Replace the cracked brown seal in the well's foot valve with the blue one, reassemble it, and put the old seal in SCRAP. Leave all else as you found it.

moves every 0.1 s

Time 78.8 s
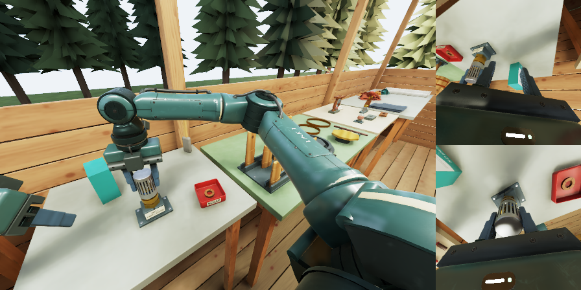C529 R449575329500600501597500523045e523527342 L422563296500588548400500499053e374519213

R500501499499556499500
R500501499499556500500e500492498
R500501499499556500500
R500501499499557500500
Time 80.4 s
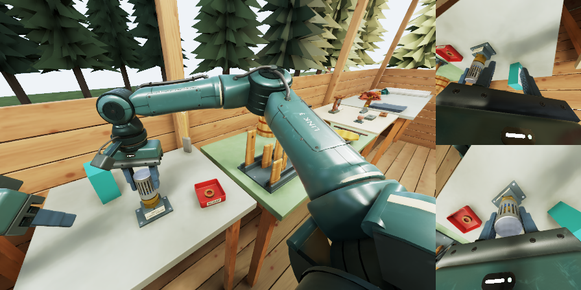C529 R449575329500600500400500497045e523514338 L422563296500588548400500499053e374519213

R499502500500556500500
R500502500500556500500
R500502500500557499500e499489494
R500502500500557499500
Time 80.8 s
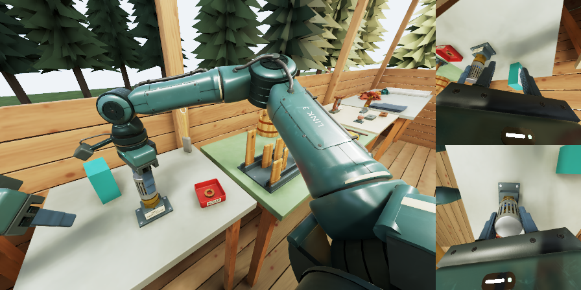C529 R448575329500600500431500572045e523509335 L422563296500588548400500499053e374519213

R500502500500552499510
R500502500500533499508
hold
R500500500500502500500
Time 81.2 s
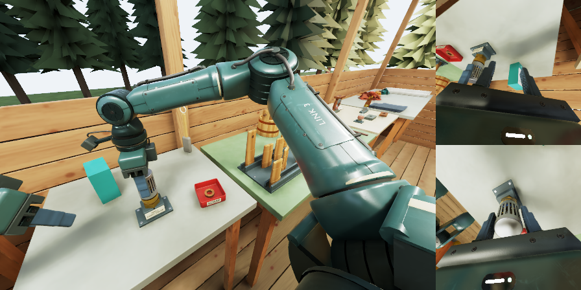C529 R448575329500600500464500593053e523507334 L422563296500588548400500499053e374519212

R500500500500496500500
R500500500500477500500e501502502
R500500500500456500500
R501500500500445500500
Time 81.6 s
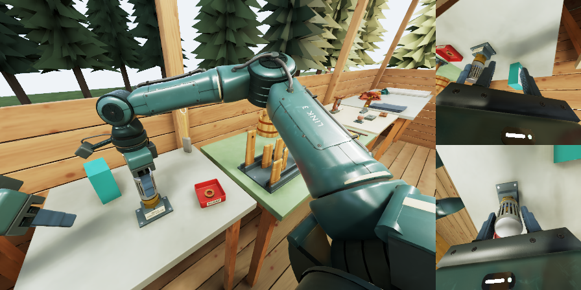C529 R448576329500600500436500577053e523509335 L423563296500588548400500499053e374519213

R500500500500443501500e502511506
R500500500500444501500
R500500500500444500500
R500500501500444500500e500509504
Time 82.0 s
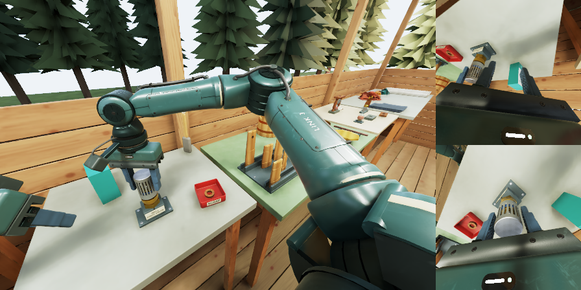C529 R449576329500600500400500494053e523514338 L423563296500588548400500499053e374519212

R500500500500444500500
R500499500500444500500
R500500500500443500500e500509503
R500500501500443500500
